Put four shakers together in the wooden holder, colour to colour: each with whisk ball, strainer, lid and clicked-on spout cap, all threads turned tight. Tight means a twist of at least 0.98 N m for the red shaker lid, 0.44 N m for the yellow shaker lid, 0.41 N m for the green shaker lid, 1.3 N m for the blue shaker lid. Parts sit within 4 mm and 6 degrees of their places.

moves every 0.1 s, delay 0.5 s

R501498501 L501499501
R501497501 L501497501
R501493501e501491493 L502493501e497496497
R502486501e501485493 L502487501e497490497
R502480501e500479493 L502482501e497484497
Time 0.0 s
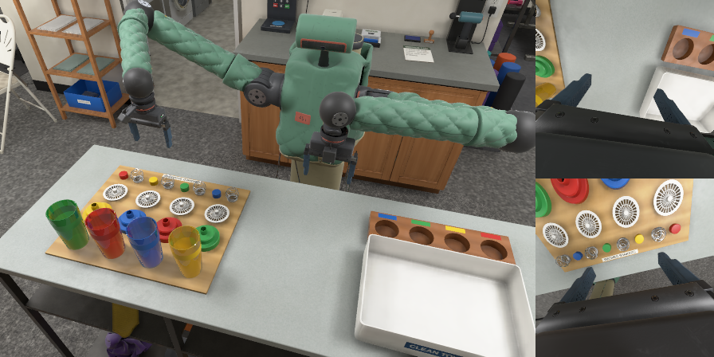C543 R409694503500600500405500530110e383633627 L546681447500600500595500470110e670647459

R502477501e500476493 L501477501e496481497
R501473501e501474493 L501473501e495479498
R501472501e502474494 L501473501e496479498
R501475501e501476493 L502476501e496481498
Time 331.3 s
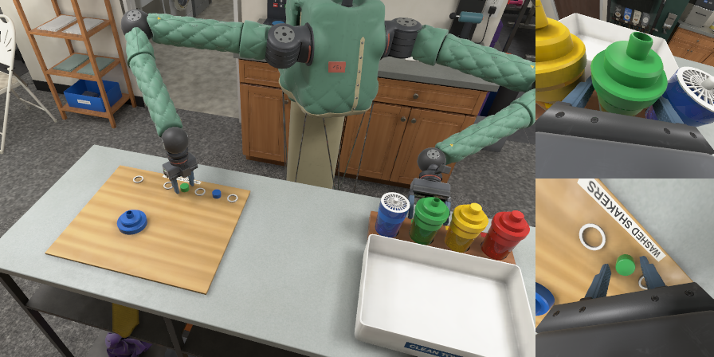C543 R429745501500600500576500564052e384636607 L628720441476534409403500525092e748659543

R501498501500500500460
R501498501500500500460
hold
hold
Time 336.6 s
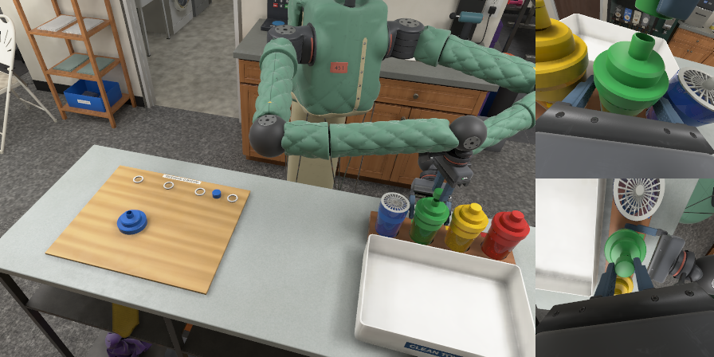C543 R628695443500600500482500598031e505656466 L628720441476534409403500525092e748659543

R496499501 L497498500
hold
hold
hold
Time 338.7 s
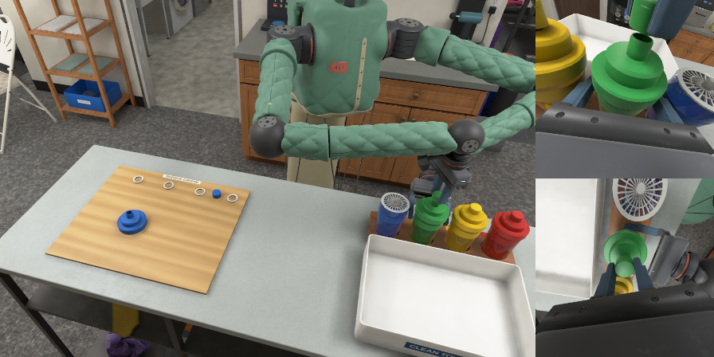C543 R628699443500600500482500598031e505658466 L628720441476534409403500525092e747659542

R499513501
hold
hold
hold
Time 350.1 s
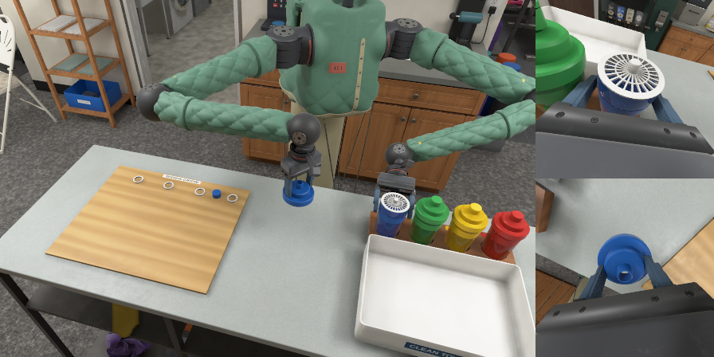C543 R533699453500600500418500443065e421658507 L602720448476534409403500525092e732664525

R554491500500489500500
R554492499500489499500
R555493499499489499500
R555495499499489500500
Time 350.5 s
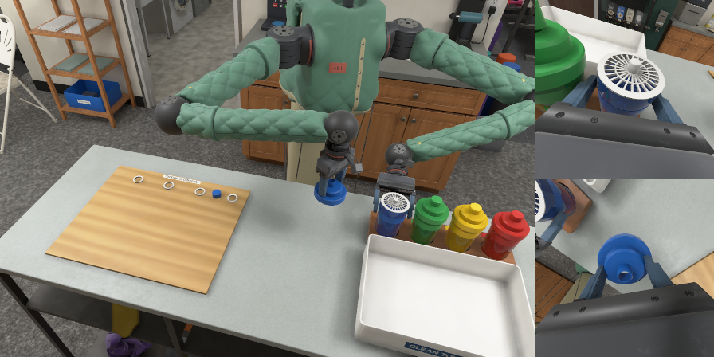C543 R557696451500600500429500430065e439658491 L602720448476534409403500525092e732664525

R553497499500490500500
R545501499500494500500
R538505500
R524509501
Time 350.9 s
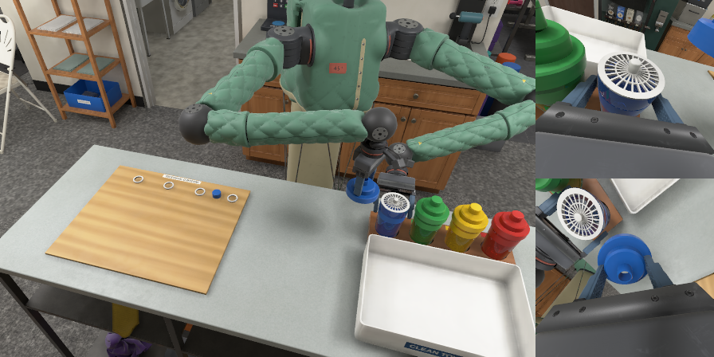C543 R581693450500600500442500419065e460657479 L602720448476534409403500525092e732664525

R511510501
R503506501
R499500501500500499500
hold
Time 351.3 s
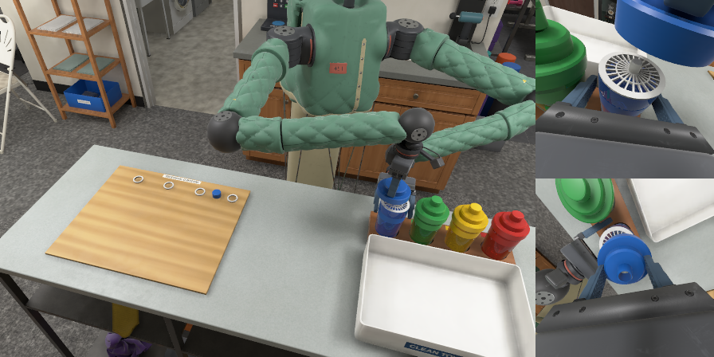C543 R601694449499600500450500413065e479657471 L602720448476534409403500525092e732664525

hold
hold
hold
R498499501 L498499501
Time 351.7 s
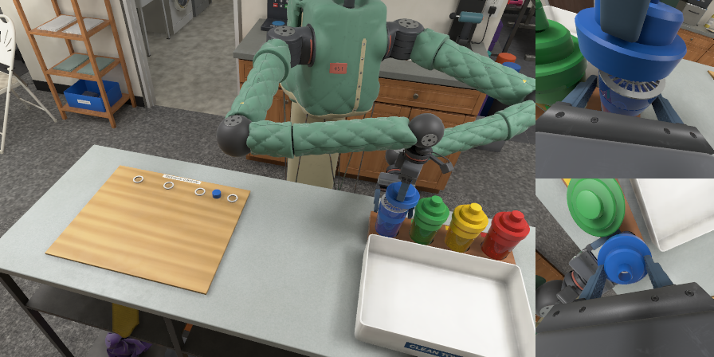C543 R605697449500600500450500413065e482659470 L602720448476534409403500525092e732664525

R497499501
R498499501
hold
hold
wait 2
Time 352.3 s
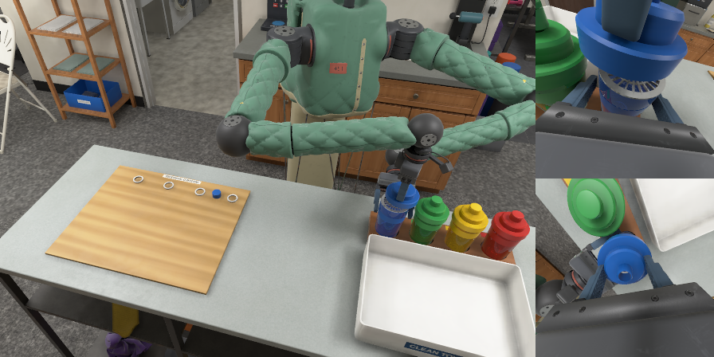C543 R604697449500600500450500413065e481659471 L602720448476534409403500525092e731664525

hold
R495499503
R491501505
R493506504
R497510502
R499511501e502505500
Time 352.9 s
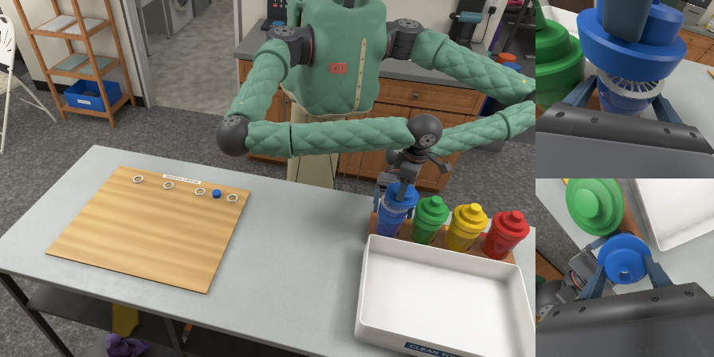C543 R604697449500600500450500413065e481659471 L602720448476534409403500525092e731664525

R500511501
R500509501
R500509501
R500506501
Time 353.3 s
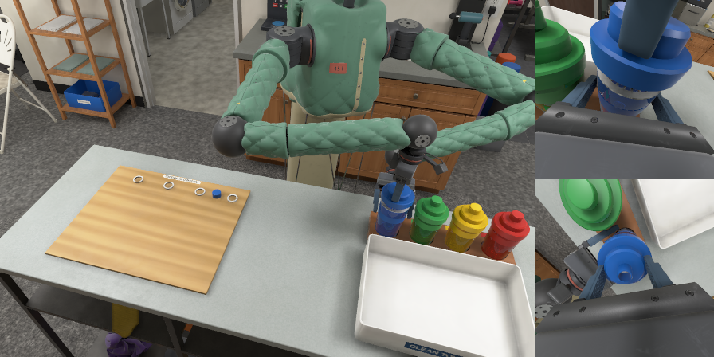C543 R602700450500600500450500413065e479661471 L602720448476534409403500525092e731664525

R500503501
R500501501
hold
hold
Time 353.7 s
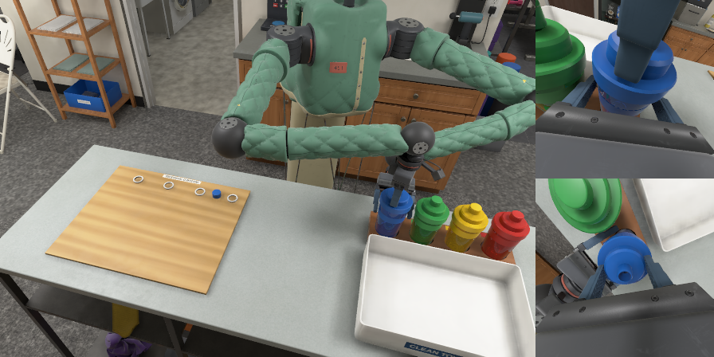C543 R602705450500600500450500413065e478662472 L602720448476534409403500525092e731664525

R499505501500508500500
R499508501500518500500
R500509501500532500500
R500509501500544500500
R500509501500549500500
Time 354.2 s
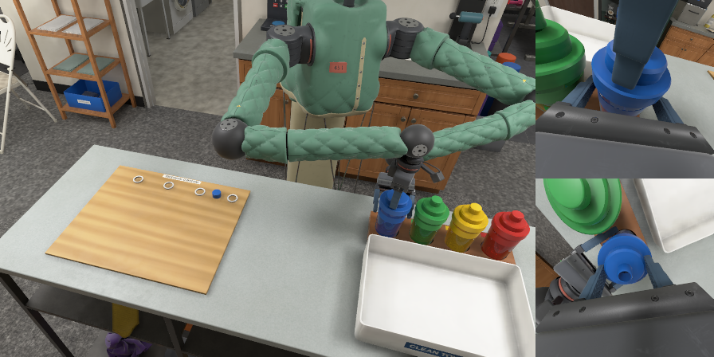C543 R602706450500600500450500413065e478663472 L602720448476534409403500525092e731664525

R500509501500552500500
R500509501500552500500
R500509501500552500500
R500509501500552500500
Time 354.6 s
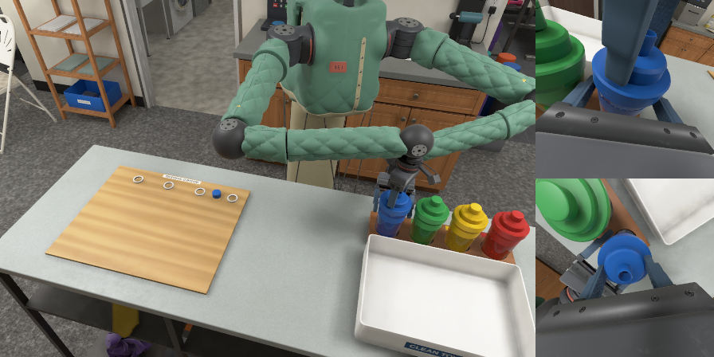C543 R602706450500600500423500436065e478664472 L602720448476534409403500525092e731664525

R500509501500553500500
R500509501500552500500
R500509501500552500500
R500509501500551500500
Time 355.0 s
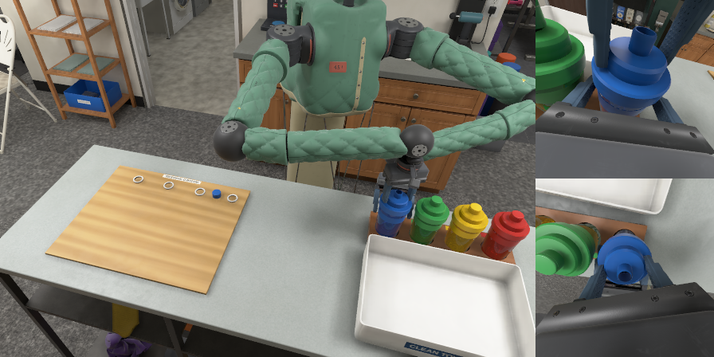C543 R602706450500600500400500507065e479666472 L602720448476534409403500525092e731664525

R500509501500552499500
R500509501500552499500
R500509501500551500500
R500509501500552500500
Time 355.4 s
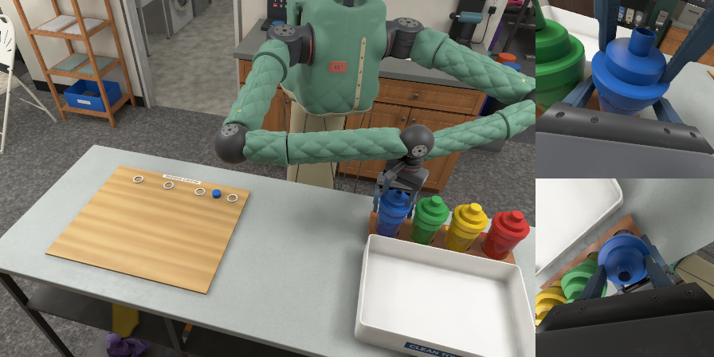C543 R602706450500600500434500575065e479669472 L602720448476534409403500525092e731664525

R500509501500551499500
R500509501500551499500
R500509501500552500500e503511501
R500509501500552500500e500494499
